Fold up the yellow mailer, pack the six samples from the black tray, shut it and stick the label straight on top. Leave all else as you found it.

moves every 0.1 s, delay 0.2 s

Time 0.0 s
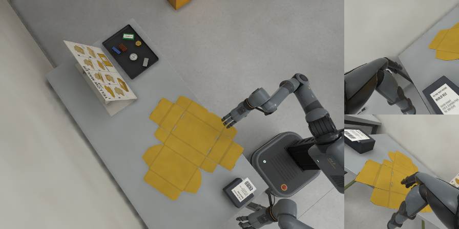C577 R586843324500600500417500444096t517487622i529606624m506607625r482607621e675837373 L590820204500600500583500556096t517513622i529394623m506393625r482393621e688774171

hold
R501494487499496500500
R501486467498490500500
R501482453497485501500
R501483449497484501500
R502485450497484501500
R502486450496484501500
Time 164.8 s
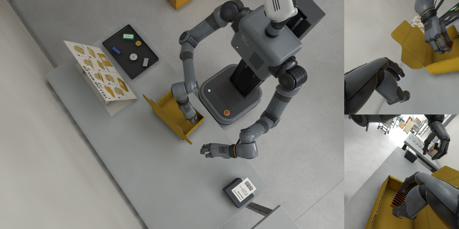C577 R524856332500600500549500413043t518514624i526574624m506573624r486543556e524831437 L545828280467594488594531484040t517481623i526425625m506425625r487460567e635845325

R500531500
R500521500
hold
hold
R500502501
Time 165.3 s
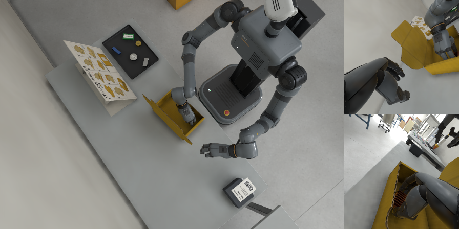C577 R524870332500600500549500413043t517514623i526574624m506574624r486543556e527835438 L545828280467594488594531484040t517481623i526425625m506425625r487460567e635845325

hold
Rt501510499i500495500m500495499
Rt500501500i500500501m500499500
Rt500499500i500501500m500501500
Rt500499500i500501499m500502500
Rt500498500i500502499m500502500
Rt500498500i500503500m500502500
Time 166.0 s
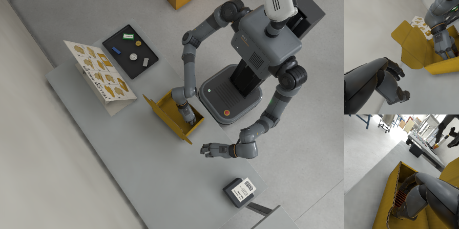C577 R524871332500600500549500413047t516512624i526575625m506576624r486543556e527835438 L545828280467594488594531484040t517481623i526425625m506425625r487460567e635845325

Rt500492500i501510500m500509500r500498504
Rt501487500i501514500m500514500r500499505
Rt501492500i501512500r500499505
Rt500497500r500499505
Rt500501500i500501500r500499505
Rr500499504
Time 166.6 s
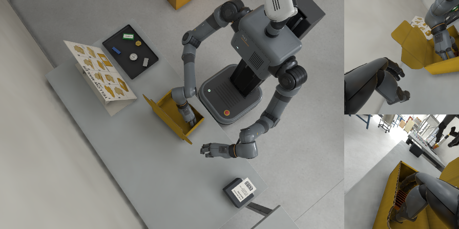C577 R524871332500600500549500413072t517501624i528591625m506590624r487542562e527835438 L545828280467594488594531484040t517481623i526425625m506425625r487460567e635845325

hold
hold
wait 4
R500490500
R500471500
R500458500
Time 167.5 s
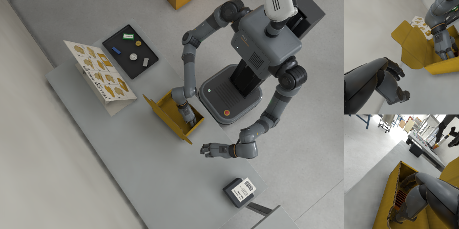C577 R524870332500600500549500413072t517502624i528591625m506591624r487540566e526835438 L545828280467594488594531484040t517481623i526425625m506425625r487460567e635845325

R500454499
R495461508500501500500
R486472522500503500500
R478484535501505499500
R473490543501505499500
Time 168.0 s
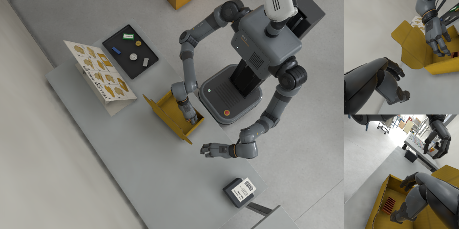C577 R523850334499600499548500412072t517502624i528591625m506591624r487540566e521830440 L545828280467594489594531484040t517481623i526425625m506425625r487460567e635845325

R470494546500505500500
R471496545500504500500e503501537
R471497545501504500500e504500535
R471498545501504500500e504498534
R469499546501504500500e505496534
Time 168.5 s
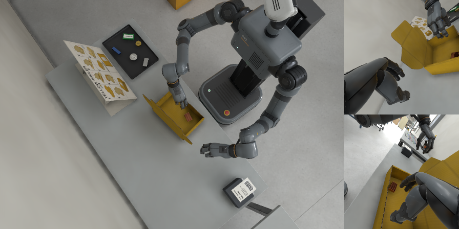C577 R508845358500600499540499408072t517502624i528591625m506591624r487540566e522830460 L545828280467594489594531484040t517481623i526425625m506425625r487460567e635845325

R470499546501504500500e506495531
R470500546501504500500
R470501546500504500500
R470501546500504500500
R470502546501504500500
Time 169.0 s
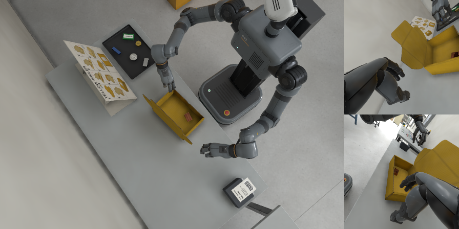C577 R491845383500600499532500405072t517502624i528591625m506591624r487540566e525828477 L545828280467594489594531484040t517481623i526425625m506425625r487460567e635845325

R470502545501503500500
R471502544501503500500
R471503545501504500500
R470504546500504500500
R470504546500504500500
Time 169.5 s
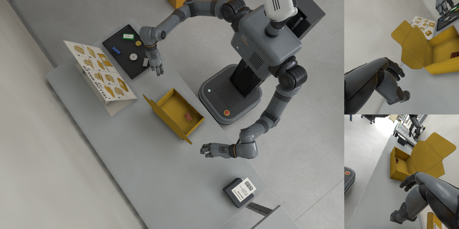C577 R475846407500600500526500403072t517502624i528591625m506591624r487540566e529824488 L545828280467594489594531484040t517481623i526425625m506425625r487460567e635845325

R470504545501504500500
R470505545501504500500
R471506545501504500500
R470507546501505501500
R470508545501505501500
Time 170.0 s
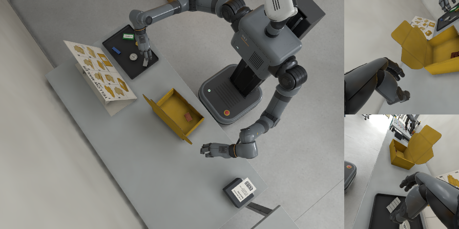C577 R459849432500600499519499402072t517502624i528591625m506591624r487540566e529819492 L545828280467594488594531484040t517481623i526425625m506425625r487460567e635845325

R470510545500505501500
R471511545500506500500
R478509534501505500500
R490505516
R498501503501501501500
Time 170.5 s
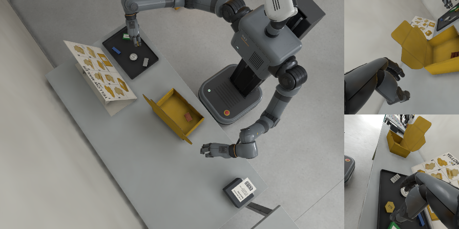C577 R444854457501600499509499400072t517502624i528591625m506591624r487540566e524814491 L545828280467594488594531484040t517481623i526425625m506425625r487460567e635845325

hold
hold
hold
hold
R499501500
